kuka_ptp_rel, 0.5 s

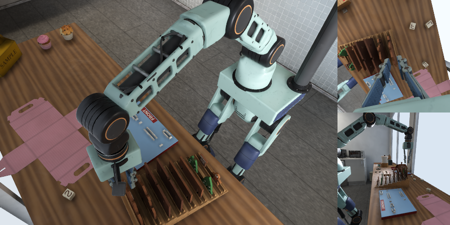R joints -5 44 4 59 -3 77 -72, 651 73 1070, 1 0 -100, 99 -17 1, 22. Torso joints 381. Base. Camera 727 341 1690, -40 -48 -78, -77 63 0

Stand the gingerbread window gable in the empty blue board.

PTP_REL {A1 -0.11, A2 1.54, A3 0.07, A4 4.84, A5 -0.19, A6 -6.03, A7 0.69}
